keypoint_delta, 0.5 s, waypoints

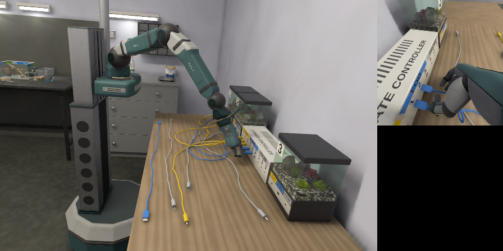R 257 452 934, 57 76 32, -5 41 -91, 14, tips 18 26 107, 18 66 108, 6 44 78. Base. Camera 491, 3 35 94, 100 -8 0

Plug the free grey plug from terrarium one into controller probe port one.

R409457584459525501473514507t499501499i499499499m500500497 B500500500
